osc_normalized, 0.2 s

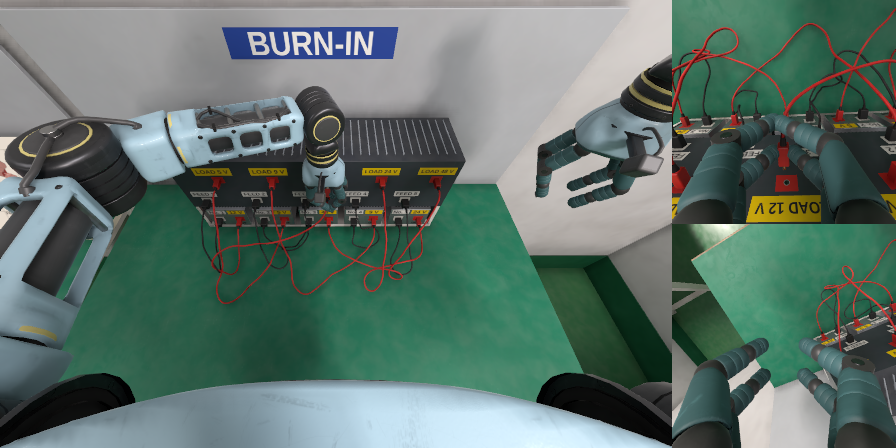R 391 -352 383, 0 0 -100, 42 91 0, 29, tips 19 -23 131, 19 23 131, -19 22 131, -19 -23 131. L 494 22 220, 3 -2 -100, 6 100 -2, 0, tips 19 -3 128, 19 -10 132, -19 -11 131, -19 10 131. Base. Head 0 57. Camera 124 -2 684, 55 0 -84, 0 -100 0

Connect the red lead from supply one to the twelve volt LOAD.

[0.000, 0.000, 0.000, 0.000, 0.000, 0.000, 0.48, 0.000, 0.000, 0.000, 0.000, 0.000, 0.000, 0.000, 0.000, 0.000, 0.000, 0.000, 0.000, 0.045, 0.000, 0.009, 0.015, 0.002, 0.014, 1.00, 0.000, 0.000, 0.000, 0.000, 0.000, 0.000, 0.000, 0.000, 0.000, 0.000, 0.000, 0.000, 0.000, 0.000, 0.000, 0.000, 0.000]
